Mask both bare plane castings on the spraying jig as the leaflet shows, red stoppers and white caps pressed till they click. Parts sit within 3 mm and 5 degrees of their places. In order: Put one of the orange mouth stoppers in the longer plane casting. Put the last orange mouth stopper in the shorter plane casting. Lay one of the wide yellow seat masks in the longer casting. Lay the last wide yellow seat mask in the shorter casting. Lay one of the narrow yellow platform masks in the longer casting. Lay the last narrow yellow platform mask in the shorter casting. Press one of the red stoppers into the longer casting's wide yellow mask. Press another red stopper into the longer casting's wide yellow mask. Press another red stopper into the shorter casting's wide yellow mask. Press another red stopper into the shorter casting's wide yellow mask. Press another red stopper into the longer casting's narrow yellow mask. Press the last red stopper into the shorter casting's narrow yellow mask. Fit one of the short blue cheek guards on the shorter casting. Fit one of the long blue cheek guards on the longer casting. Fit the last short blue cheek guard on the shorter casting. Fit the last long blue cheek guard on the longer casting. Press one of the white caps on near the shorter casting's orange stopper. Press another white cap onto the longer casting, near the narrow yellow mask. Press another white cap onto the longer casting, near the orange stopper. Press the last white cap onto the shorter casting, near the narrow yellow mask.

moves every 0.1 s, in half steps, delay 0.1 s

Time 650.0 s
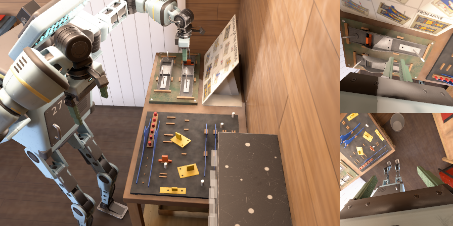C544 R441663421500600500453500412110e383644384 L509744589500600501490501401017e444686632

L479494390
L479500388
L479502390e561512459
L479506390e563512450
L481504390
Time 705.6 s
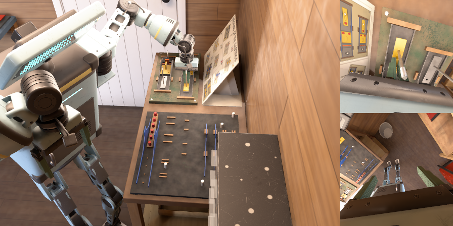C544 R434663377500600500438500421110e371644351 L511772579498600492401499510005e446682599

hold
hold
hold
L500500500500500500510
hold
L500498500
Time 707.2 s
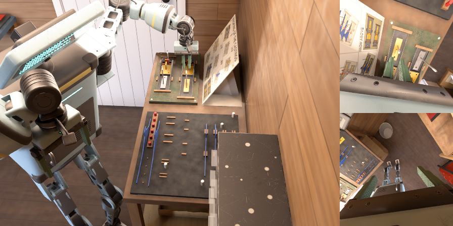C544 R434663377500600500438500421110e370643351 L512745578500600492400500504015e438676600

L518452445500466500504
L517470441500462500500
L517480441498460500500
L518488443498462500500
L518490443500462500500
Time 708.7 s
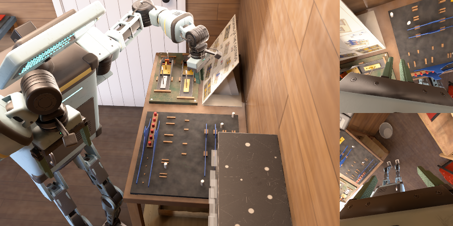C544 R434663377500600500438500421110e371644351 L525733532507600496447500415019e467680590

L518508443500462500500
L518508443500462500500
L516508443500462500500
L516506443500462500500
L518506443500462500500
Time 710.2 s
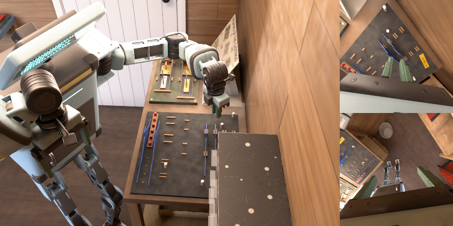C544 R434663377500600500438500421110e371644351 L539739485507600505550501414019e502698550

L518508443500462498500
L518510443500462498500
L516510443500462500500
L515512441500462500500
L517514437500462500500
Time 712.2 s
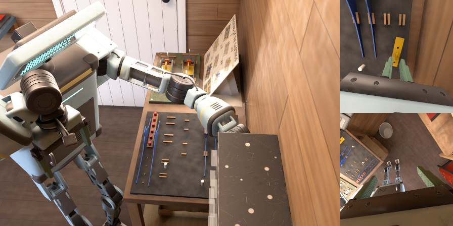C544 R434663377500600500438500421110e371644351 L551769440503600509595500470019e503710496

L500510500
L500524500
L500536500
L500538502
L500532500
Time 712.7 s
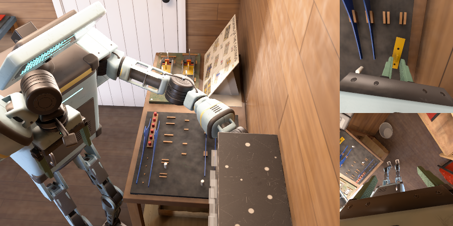C544 R434663377500600500438500421110e371644351 L551774440503600509595500470019e502712496

L500520500
L500508500
hold
hold
L500500500500500500481
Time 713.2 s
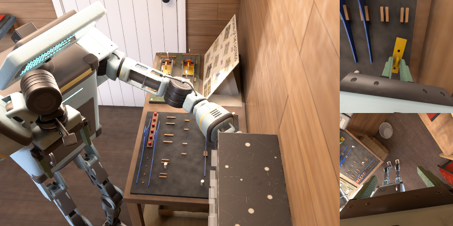C544 R434663377500600500438500421110e371644351 L551778440503600509595500470019e502714495

hold
hold
hold
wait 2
L500488500
L500472502
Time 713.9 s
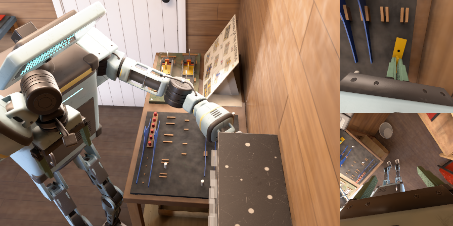C544 R434663377500600500438500421110e371644351 L551778440503600509595500470005e502714495

L499454508
L494444517
L491440534
L487440548
L482440567
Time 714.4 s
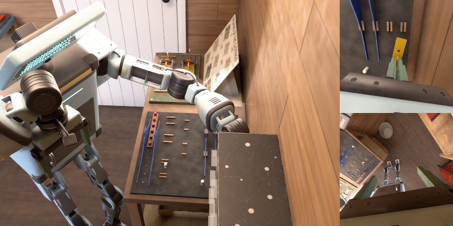C544 R434663377500600500438500421110e371644351 L550765446504600509595499470005e505710503

L476442582
L474450593
L474456597
L472460599
L473462601
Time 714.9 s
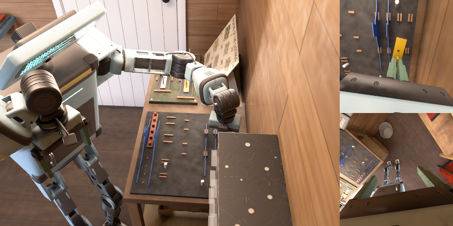C544 R434663377500600500438500421110e371644351 L544751469504600508595499470005e506706529

L472470597
L474476593
L478486582
L482498569
L486514553
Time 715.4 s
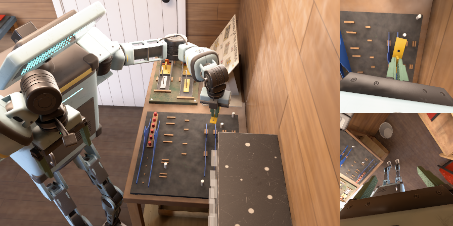C544 R434663377500600500438500421110e371644351 L537744493503600509595500470005e500701554

L490524538
L493526521
L497520509
L500512502
hold
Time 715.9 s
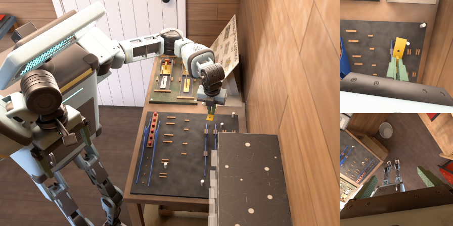C544 R434663377500600500438500421110e371644351 L535749500503600509595500470005e495699562

L500500500
hold
B499500501
B491498511
B479494528
B467490545
B461488552
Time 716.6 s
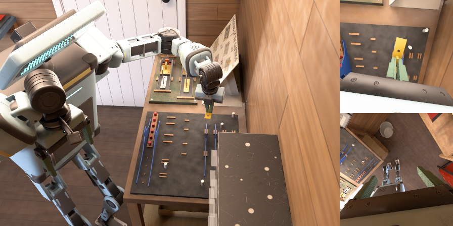C544 R436664380500600500441500419110e372644352 L531750507502600509596501474005e488700568

B463489548
B473492534
B488496515
hold
hold
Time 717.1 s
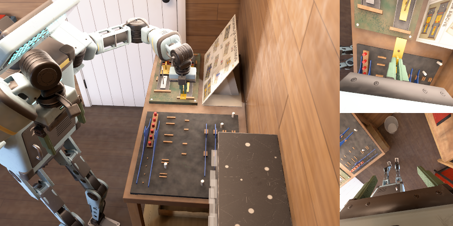C544 R429663395501600500453500412110e373644358 L506749534502600509599499488005e457699588

hold
hold
hold
hold
hold
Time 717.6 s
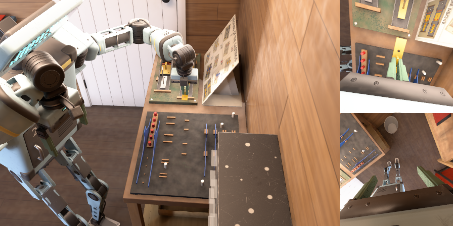C544 R431663394500600500453500412110e373644357 L508749533501600509599500488005e459700587

R502500500 L502488500
L500470502500502500500
L498446502500510500500
L497432505500518500500
L497432507500528500500
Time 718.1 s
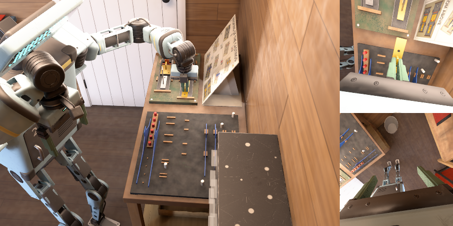C544 R431663394500600500453500412110e373644357 L508743533502600509599500484005e459698587

L497442509500534500500
L497452509500538500500
L495458509500538500500
L496462511500538500500
L496466513500538500500
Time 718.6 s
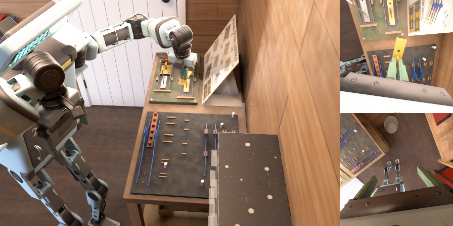C544 R431663394500600500453500412110e373644357 L508728535504600508589500455005e458694588

L494468515500538502500
L492468517502536502500
L493468519500536500500
L491470520500538500500
L489472522500538500500
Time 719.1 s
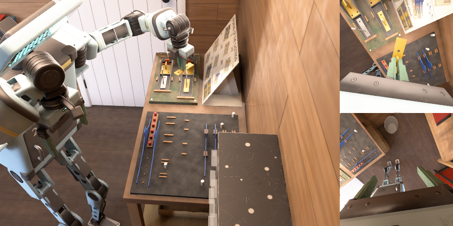C544 R431663394500600500453500412110e373644357 L506719540506600506568500427005e456691591

L489476524500538500500
L488478526500538500500
L486480528500538500500
L486482528500536500500
L486486530500538500500
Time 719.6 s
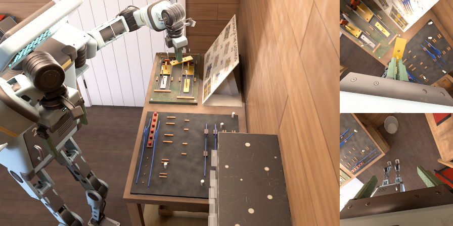C544 R431663394500600500453500412110e373644357 L503712546508600504537500407005e450688596

L487490532500538500500
L485490533500538500500
L485492533500538500500
L485496533500538500500
L485498533500538500500
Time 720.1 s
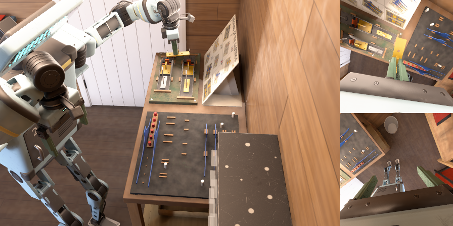C544 R431663394500600500453500412110e373644357 L499709555509600501503500400005e441685602

L483498533500538500500
L483500533500536500500
L485502533500538500500e466494515
L485504533500538500500
L485506533500538500500
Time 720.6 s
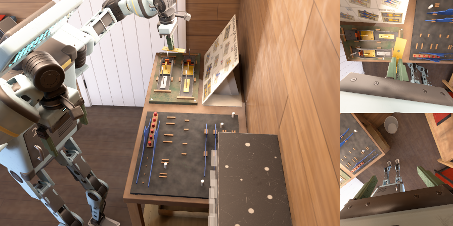C544 R431663394500600500453500412110e373644357 L495709564508600498467500405005e431681607

L485508533500538500500
L485510533500538500500
L485510533500538500500
L484512531500538500500
L484516531500538500500
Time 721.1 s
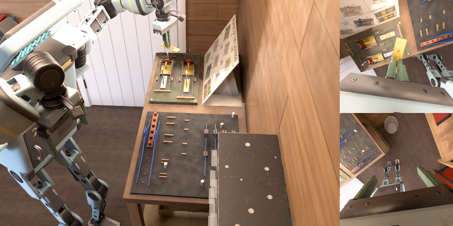C544 R431663394500600500453500412110e373644357 L490712573507600495436500423005e422679610

L486520528500538500500
L488522526500538500500
L487524524502538500500e481504505
L487526524502538500500
L489528522500538500500
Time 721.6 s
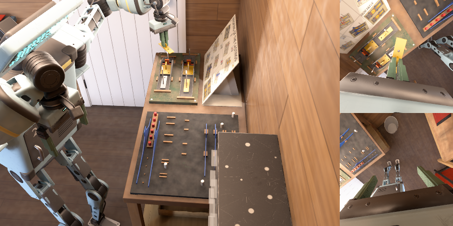C544 R431663394500600500453500412110e373644357 L487717580504600493413500450005e414678612

L491530520500536500500
L491532518500538500500
L492536515500538500500
L492542515500538500500
L492552513500536500500
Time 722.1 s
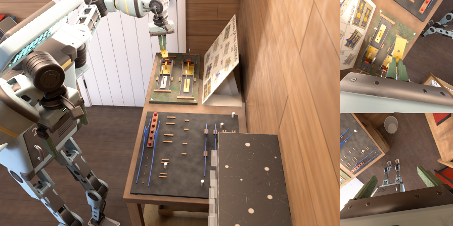C544 R431663394500600500453500412110e373644357 L484726585501600492401500484005e410678613

L494560511500532500500e492510503
L495560509500524500500
L499556504500514500500
L498544502
L500526502
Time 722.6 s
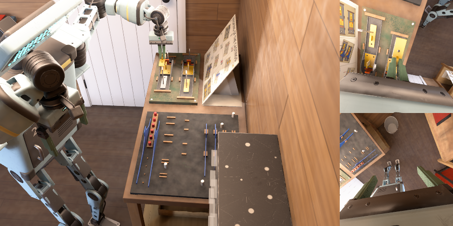C544 R431663394500600500453500412110e373644357 L482741588499600491400499509005e409680613

L500512500
hold
hold
L500498500
L500498500500502500500
hold
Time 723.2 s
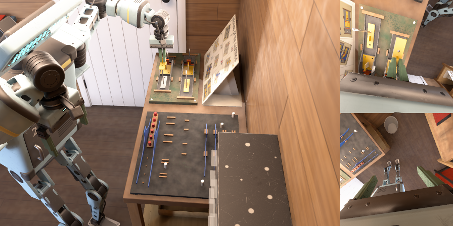C544 R431663394500600500453500412110e373644357 L482744588499600492400499510005e410680613

hold
hold
L498504500
L498508500
L500510500
L500512498
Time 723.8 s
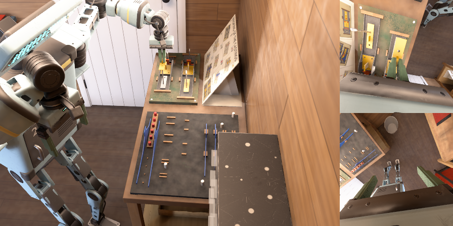C544 R431663394500600500453500412110e373644357 L482745588499600492401499511005e409679613

L500512498
L500508500
L500504500
hold
hold
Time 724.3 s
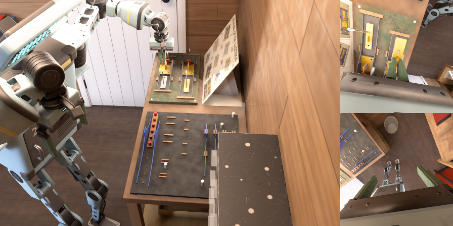C544 R431663394500600500453500412110e373644357 L482748588499600491401499511005e410680613

hold
L500512502
L500528502
L500546500
L500560500e512510498
L500566502e514512498
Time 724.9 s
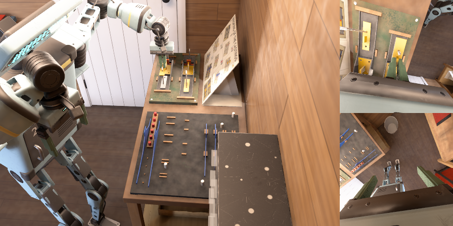C544 R431663394500600500453500412110e373644357 L482755588498600491401499511005e411680613

L500564500e518510497
L500560500e518508497
L500556500
L500542500
L500524500
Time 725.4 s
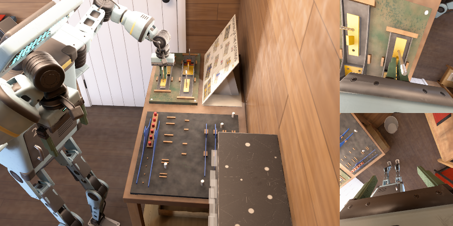C544 R431663394500600500453500412110e373644357 L482771588498600491401499511005e416683612

hold
hold
hold
hold
L500500500500500500510
hold
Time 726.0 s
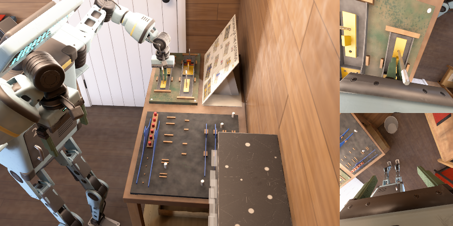C544 R431663394500600500453500412110e373644357 L482773588499600491401499511005e417683612

hold
L500498500
L500488500
L500474500
L500448500
